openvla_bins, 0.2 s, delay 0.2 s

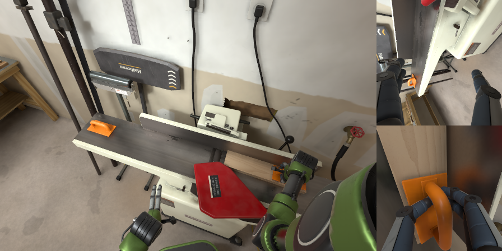R 488 238 954, 19 11 98, 27 -96 5, 2, tips 0 -8 143, 12 11 147, -12 10 146. L -131 337 799, -2 -21 98, 1 98 21, 126, tips 0 75 145, 12 -74 147, -12 -74 147. Base. Camera 948, 0 -61 -79

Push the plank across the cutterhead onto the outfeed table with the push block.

124 126 129 128 128 128 78 128 128 128 128 128 128 128 128 128 128 128 128 128 128 128 255 128 128 128 128 128 128 128 128 128 128 128 128
